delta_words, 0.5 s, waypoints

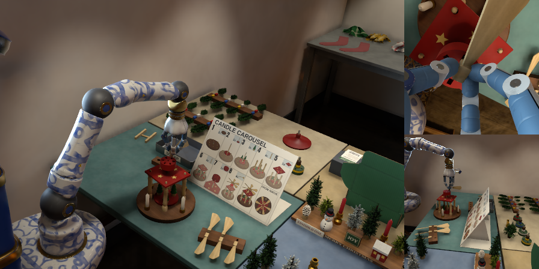R -26 943 1455, 0 100 0, 82 0 -58, 7, tips 0 -23 146, 5 2 147, -6 2 147. Base. Camera 1937, 4 51 86, 100 -9 0

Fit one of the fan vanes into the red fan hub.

R right 1 down 11 cw 1 close 1t500507497i486494492m513494491 B500500500
